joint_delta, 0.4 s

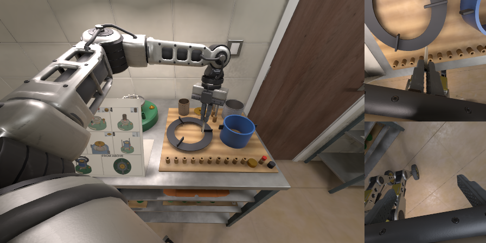R joints 138 103 -115 134 -81 113 -145, 250 -379 213, 0 0 -100, 0 -100 0, 110. L joints 105 36 -105 89 -69 89 56, 459 169 182, -16 -2 -99, 11 -99 1, 6. Torso joints 457. Base. Head 33 41. Camera 111 46 478, 63 41 -66, 54 -84 0

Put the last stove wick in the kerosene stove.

L521631499524467562330499 B500500500
